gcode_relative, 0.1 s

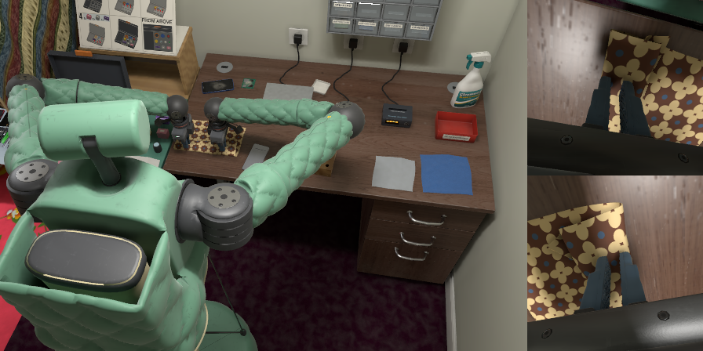R 668 -36 201, 0 0 -100, -100 0 0, 12. L 667 115 193, 0 0 -100, 100 0 0, 12. Base. Camera -483 -491 1673, 57 15 -81, 19 -98 -5

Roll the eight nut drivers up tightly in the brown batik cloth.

T1 G91 G1 X-0.1 Y0.3 Z-1.4
T2 G91 G1 X0.0 Y-0.1 Z-1.6
